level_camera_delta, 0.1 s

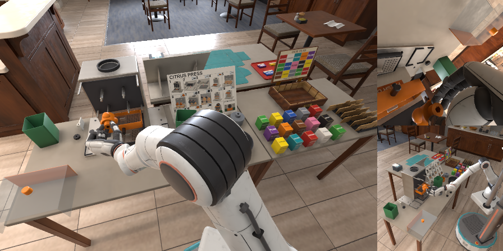R -356 597 532, -28 -1 96, -84 49 -24, 21, tips 22 44 176, 34 86 178, 9 86 177, -15 61 79, -31 59 72. Base. Camera 827, 0 74 67, 100 0 0

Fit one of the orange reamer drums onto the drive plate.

R496499515500500500485t503530490i497484495m499486494r500501500l501500500 B500500500
